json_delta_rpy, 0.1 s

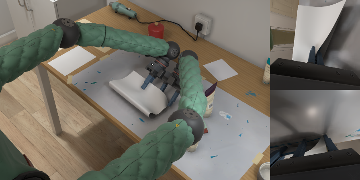R 847 108 16, -68 1 -74, -2 -100 0, 58. L 837 226 24, -76 6 -64, 64 -3 -76, 2. Camera 37 -527 1070, 50 51 -70, 71 -70 0

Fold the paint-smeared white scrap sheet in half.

{"right": {"position": {"x": -0.1, "y": 0.3, "z": 0.0}}, "left": {"position": {"x": 0.1, "y": -0.1, "z": -2.6}, "rotation": {"roll": -0.1, "pitch": 0.1, "yaw": -0.1}, "grip": 0.00}}
